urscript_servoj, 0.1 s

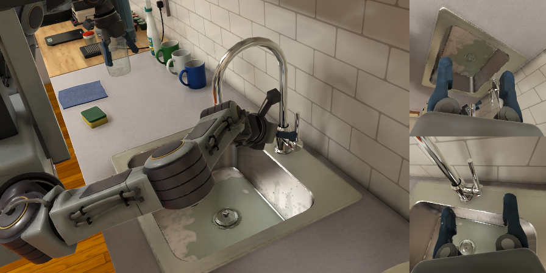R joints 113 29 65 89 31 16 127, 589 -97 1066, 79 31 -53, 37 -93 1, 72. L joints 165 -14 -52 97 -77 -60 131, 340 294 1206, 13 -9 -99, 96 27 10, 72. Torso joints 486. Base. Camera 143 -767 1599, 30 78 -55, 90 -43 -12
servoj([1.9704, 0.5140, 1.1291, 1.5481, 0.5426, 0.2831, 2.2159]) # right
rq_move(1) # right
servoj([2.8776, -0.2361, -0.8992, 1.7016, -1.3435, -1.0409, 2.2848]) # left
rq_move(0) # left
set_torso([0.486])
set_base([0.000, 0.000, 0.0000])

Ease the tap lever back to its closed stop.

halt
